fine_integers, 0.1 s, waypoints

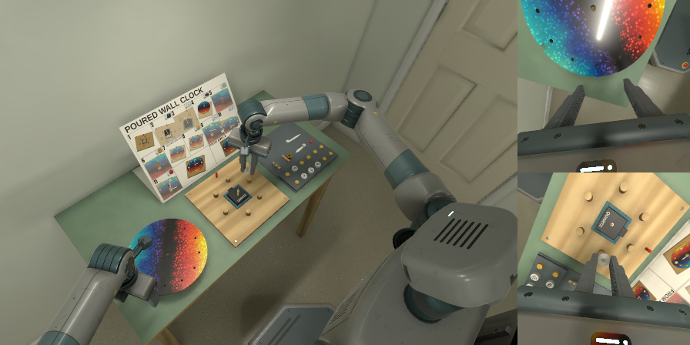R 620 -181 88, -1 0 -100, 92 39 -1, 24. L 536 322 61, 0 0 -100, -91 -41 0, 80. Base. Camera 198 318 980, 35 -47 -81, -73 -68 8
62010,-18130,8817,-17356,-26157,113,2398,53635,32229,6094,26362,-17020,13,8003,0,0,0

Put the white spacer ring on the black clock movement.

60984,-13572,9027,-17744,-25938,61,1284,53641,32196,6094,26236,-17228,49,8003,-45,0,-3
